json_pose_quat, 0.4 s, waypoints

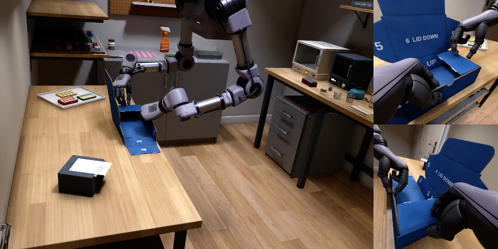R 347 -92 906, -10 32 -94, 68 71 17, 30, tips 12 20 126, 22 66 125, 5 63 123, -11 41 66, -27 38 60. L 274 46 874, -9 -55 -83, -98 18 -2, 0, tips 15 -40 124, 21 -53 125, 5 -50 124, -12 -43 55, -28 -40 51. Base. Camera 652 1407 1485, -36 -84 -40, -93 34 11
{"right": {"position": [0.347, -0.092, 0.906], "rotation": [0.107, -0.354, -0.919, -0.134], "gripper": 0.030, "thumb": [0.012, 0.020, 0.126], "index": [0.022, 0.066, 0.125], "middle": [0.005, 0.063, 0.123], "ring": [-0.011, 0.041, 0.066], "little": [-0.027, 0.038, 0.060]}, "left": {"position": [0.274, 0.046, 0.874], "rotation": [0.218, 0.610, -0.738, 0.191], "gripper": 0.000, "thumb": [0.015, -0.040, 0.124], "index": [0.021, -0.053, 0.125], "middle": [0.005, -0.050, 0.124], "ring": [-0.012, -0.043, 0.055], "little": [-0.028, -0.040, 0.051]}, "base": [0.000, 0.000, 0.000]}

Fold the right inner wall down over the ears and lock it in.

{"right": {"position": [0.345, -0.093, 0.902], "rotation": [0.130, -0.364, -0.922, -0.027], "gripper": 0.028, "thumb": [0.015, 0.027, 0.125], "index": [0.022, 0.068, 0.125], "middle": [0.005, 0.071, 0.127], "ring": [-0.012, 0.040, 0.066]}, "left": {"position": [0.272, 0.046, 0.868], "rotation": [0.217, 0.613, -0.735, 0.191], "thumb": [0.015, -0.067, 0.111], "index": [0.020, -0.039, 0.119], "middle": [0.005, -0.042, 0.119], "ring": [-0.012, -0.042, 0.056], "little": [-0.027, -0.040, 0.051]}, "base": [0.001, 0.000, 0.000]}
